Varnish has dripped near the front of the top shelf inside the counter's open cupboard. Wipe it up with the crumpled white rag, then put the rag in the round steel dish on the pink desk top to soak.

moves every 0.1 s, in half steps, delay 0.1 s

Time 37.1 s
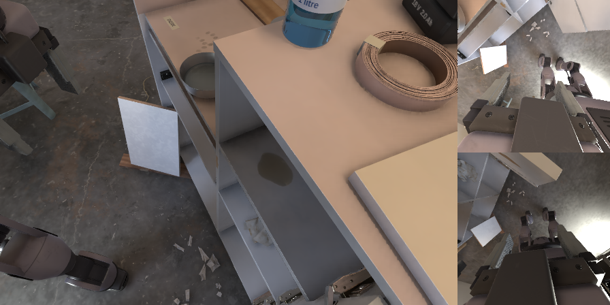C560 R439563224501600501469501405094e411526159 L440575305500600501469501405094e411531369

hold
R500504500 L500504500
R500514500e500514500 L500514500e500514500
R500528500e500528500 L500528500e500528500
R500540500e500538500 L500540500e500538500
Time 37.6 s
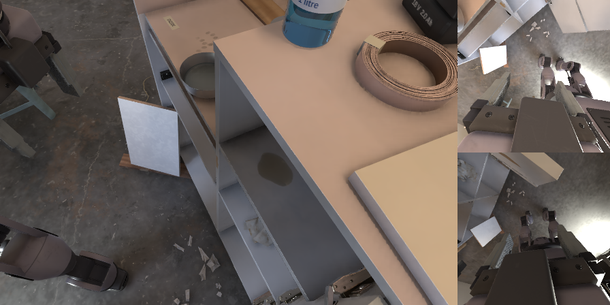C560 R439566224501600501469501405094e411528159 L440577305500600501469501405094e411532369

R500548500e501544498 L500548500e502544501
R500548500e501546498 L500548500e502546501
R500546500e501544498 L500546500e502544501
R500540500e500540500 L500540500e500540500
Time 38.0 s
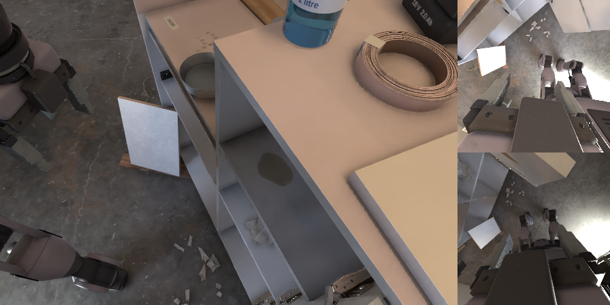C560 R439576224501600501469501405094e411537159 L440587305500600501469501405094e411541369

R500538500e500540500 L500538500e500540500
R500538500e500540500 L500538500e500540500
R500540500e500540500 L500538500e500540500
R500542500e500540500 L500542500e500540500
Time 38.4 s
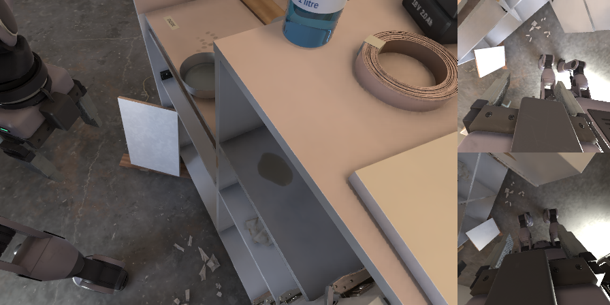C560 R439584224501600501469501405094e411546159 L440596305500600501469501405094e411550369

R500538500e500538500 L500540500e500538500
R500536500e500538500 L500536500e500538500
R500536500e500538500 L500536500e498538499
R500536500e499538502 L500536500e498538499
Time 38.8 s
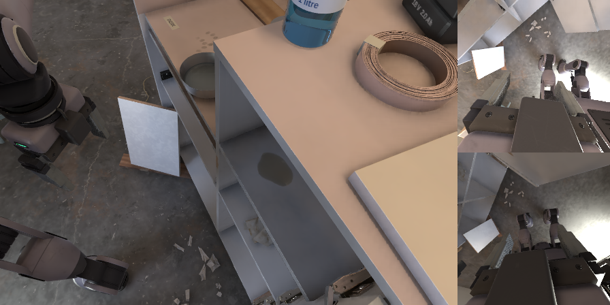C560 R439593224501600501469501405094e411554159 L440604305500600501469501405094e411558369

R500530500e497536503 L500530500e497534497
R500518500e499524504 L500518500e499522497
hold
hold
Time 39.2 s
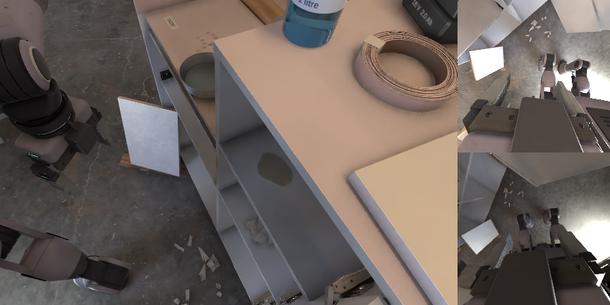C560 R439598224501600501469501405094e411561159 L440610305500600501469501405094e411566369

hold
hold
hold
hold
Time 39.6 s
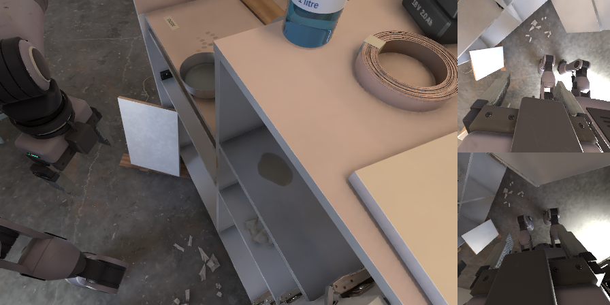C560 R439598224501600501469501405094e411561159 L440610305500600501469501405094e411565369

L504502501500498500500
L507504503498496499500
L510506506498492499500
L515508510496488499500e496512505
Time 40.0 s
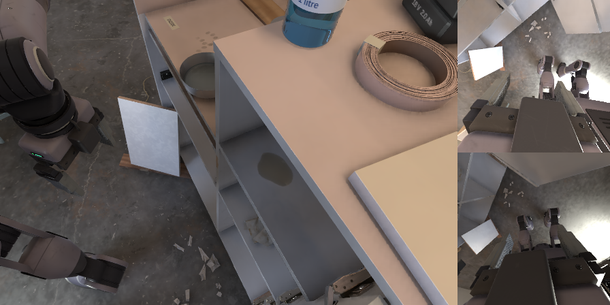C560 R439598224501600501469501405094e411561159 L441610305500600500471500404094e411566369

L522512511496484499500
L525516512495480496500
L528520515495478496500e498528510
L531524519494476498500e499528508
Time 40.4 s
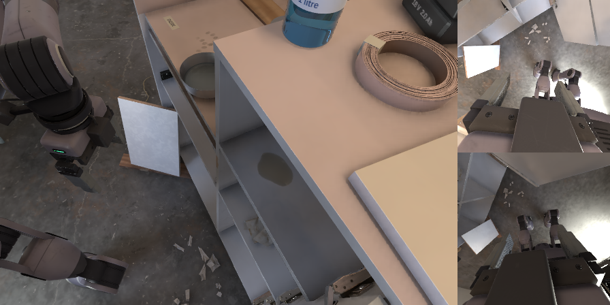C560 R439598224501600501469501405094e411561159 L446613308502600497484497401094e411570371

L535526520494474498500e501532509
L537534521496472499500
L540540520496470499500
L540546520496468499500
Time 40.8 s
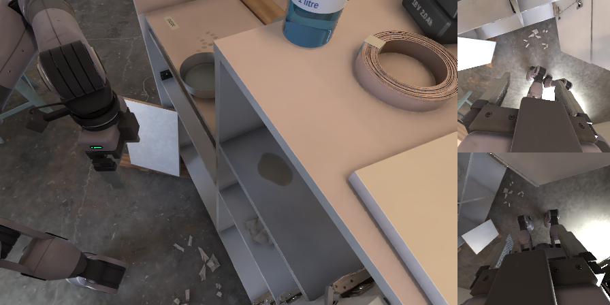C560 R439598224501600501469501405094e411561159 L454619312504600494504494400094e411577373

L540550518496468499500e509544504
L539556515498470499500e515544500
L539562511500470500500e520548499
L538568506502470501500
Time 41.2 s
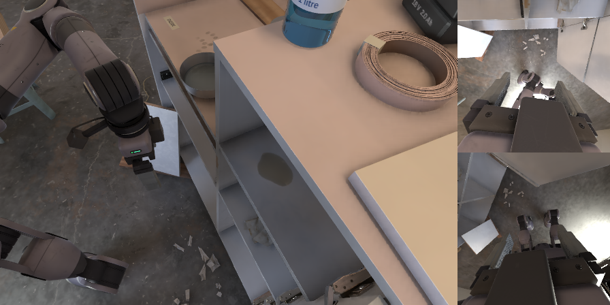C560 R439598224501600501469501405094e411562159 L462631315506600493527491404094e413588374

Re500500500 L536572501504472501500e527550491
L534574496504474500500e527548487
L535574492508478497500e533542483
L531578486510480497500e537538478
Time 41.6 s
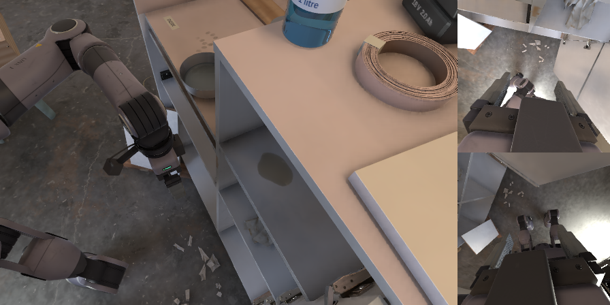C560 R439598224501600501469501405094e411561159 L470646315507600496546493412094e419599372

L531572480512482496500e540536475
L528570479513486494500e539536470
L528568477516490491500e540530468
L529562475518492488500e541524467
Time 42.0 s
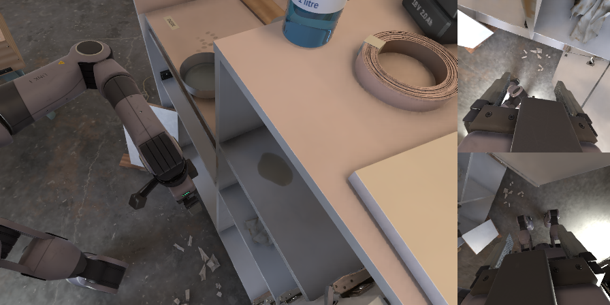C560 R439598224501600501469501405094e411561159 L477662311510599506557499418094e428607366

L532554474519494484500e542520463
L532548474518496481500e543510461
L533540476519500479500e541504460
L533532476519502479500e539502460
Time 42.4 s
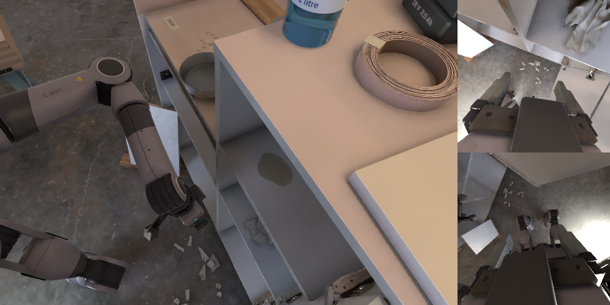C560 R439598224501600501469501405094e411561159 L484674305522595521560503420094e437611358

L535526477518504477500e538498459
L536518480517506474500e535494460
L537510482517508474500e532490461
L538504485517508474500e530490460
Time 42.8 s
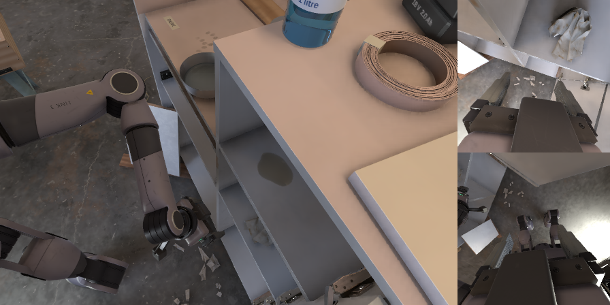C560 R439598224501600501469501405094e411561159 L492679301539587532558504419094e446611349

L538500485515508474500e526486465
L536496486512510475500e523484468
L535490488511510477500e520484471
L532488489511510478500e517486472
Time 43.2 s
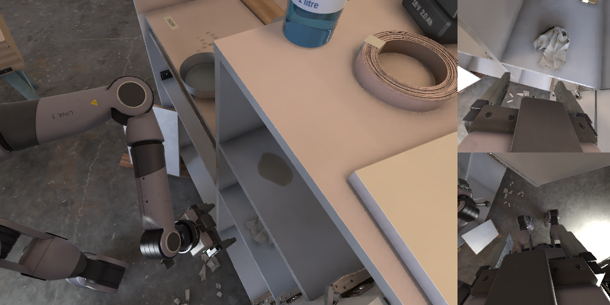C560 R439598224501600501469501405094e411561159 L500678298556574537553502415094e452608341

L530488490510510480500e516484476
L524488492507508481500e512488479
L519488495506506485500e509490482
L517490496504506489500e508490486
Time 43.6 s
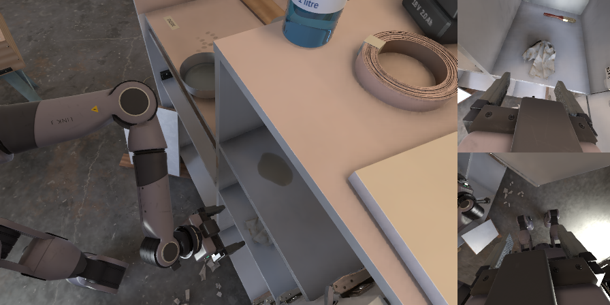C560 R439598224501600501469501405094e411562159 L506676296569562538548500412094e455605336

L512494496506506491500e506492490
L508496497e504494495
L503496499501500498500
L500500500
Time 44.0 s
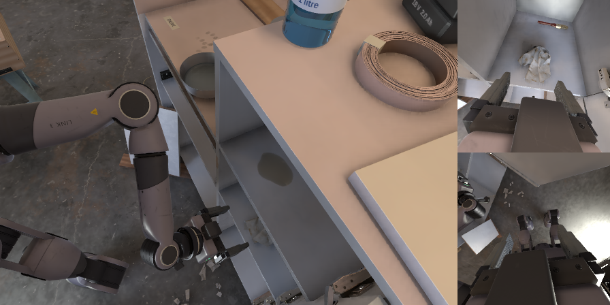C560 R439598224501600501469501405094e411562159 L508675295573557537545500411094e457603334

hold
hold
L504500501
L520504510
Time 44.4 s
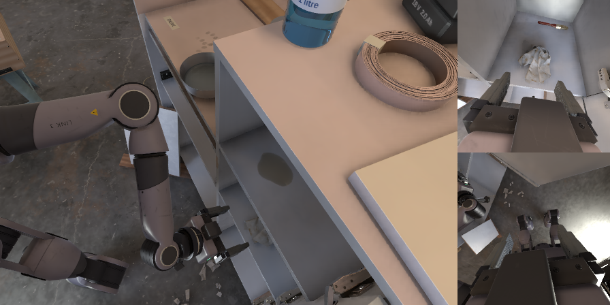C560 R439598224501600501469501405094e411562159 L508675295573557537545500411094e457603334

L540510520
L560518532
L576522541
L584524544500502500500
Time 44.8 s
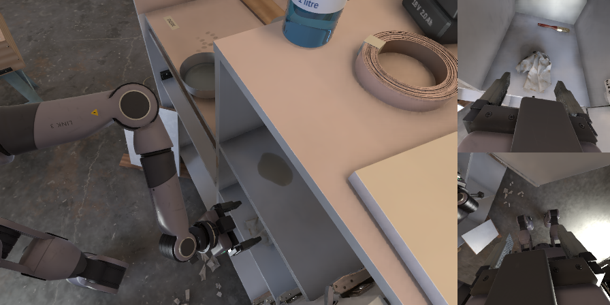C560 R439598224501600501469501405094e411562159 L519678300573557538546500411094e456604334

L585524542
L575528538
L561530530
L543538521
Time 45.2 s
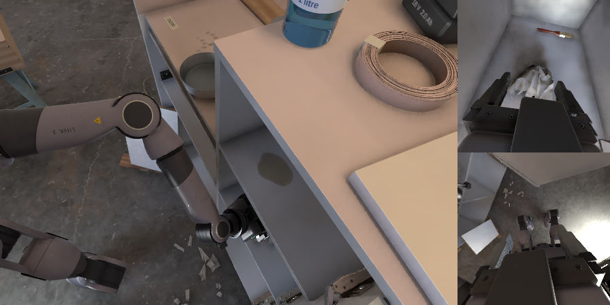C560 R439598224501600501469501405094e411562159 L536684309573557537545500411094e457607331

L529544514
L520544508
L513538505
L506522502
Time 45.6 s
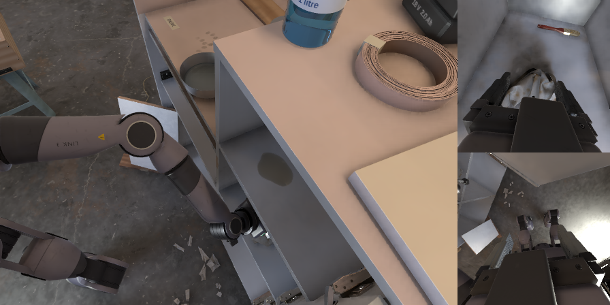C560 R439598224501600501469501405094e411562159 L542693312573557537545500411094e458614325

L502508501
hold
hold
hold
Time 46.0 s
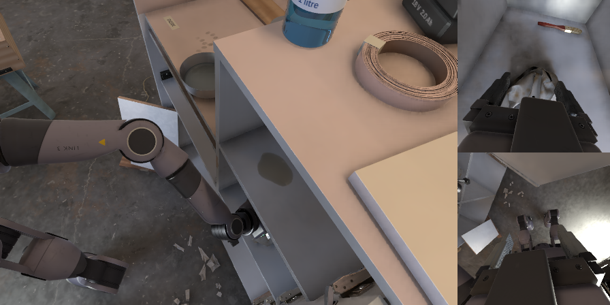C560 R439598224501600501469501405094e411562159 L543694312573557537545500411094e457616324

hold
L500500500
L500504500
L500510500
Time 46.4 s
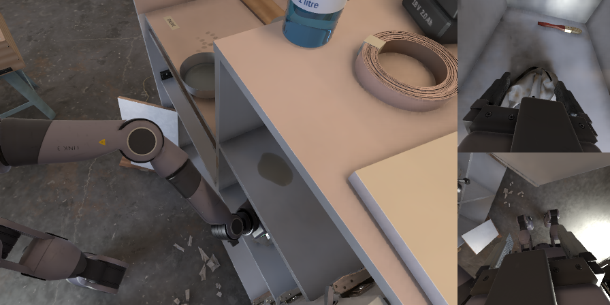C560 R439598224501600501469501405094e411562159 L543695312573557537545500411094e457616324

L500512500
L500512500
L500512500
L499512497
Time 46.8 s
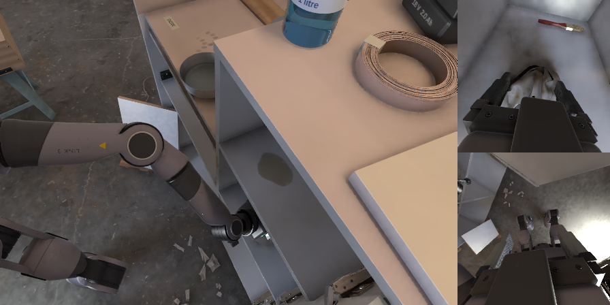C560 R439598224501600501469501405094e411562159 L543697313573557537545500411094e457618322

L499512497
L500510500
L499514502
L500500500
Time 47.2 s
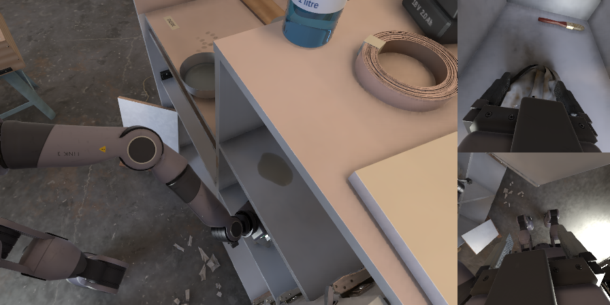C560 R439598224501600501469501405094e411562159 L543698312574557537545500411094e457619321

hold
hold
hold
hold
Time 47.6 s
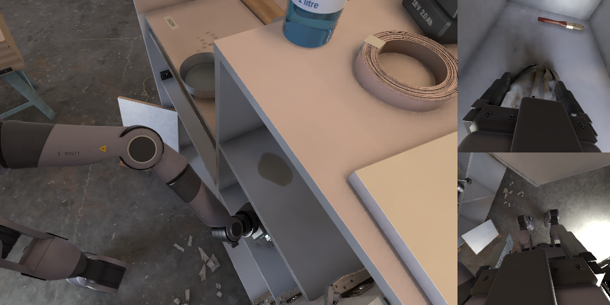C560 R439598224501600501469501405094e411562159 L543698312573557537545500411094e457619321

hold
L499500502500500500490
L499502502500500500490
L499502502500500500490
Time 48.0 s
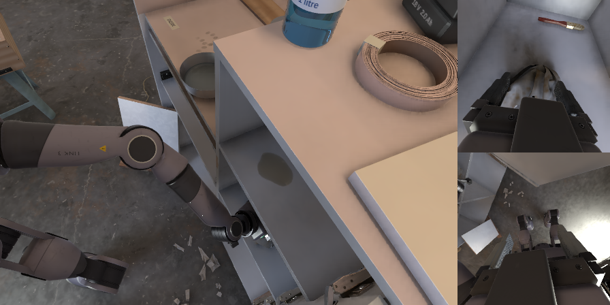C560 R439598224501600501469501405094e411562159 L543698312573557537545500411094e457619321

hold
hold
L500500500
L500500500500500500490
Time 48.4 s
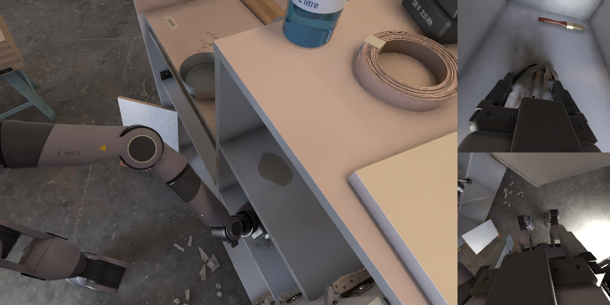C560 R439598224501600501469501405094e411562159 L543698312573557537545500411084e457619322

L500500500500500500490
L500500500500500500490
L500500500500500500490
L500500500500500500490
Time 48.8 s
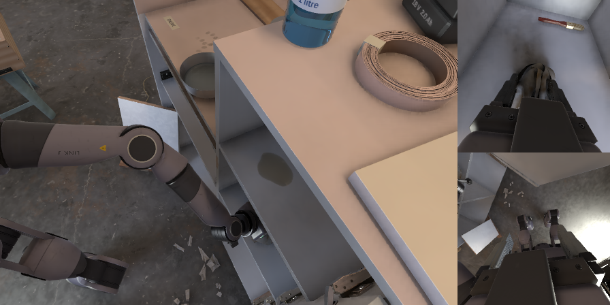C560 R439598224501600501469501405094e411562159 L543698312573557536545499411064e457619322

L500500500502500501490
L500500500502500501490
L500500500500500500490
L500500500500500500490
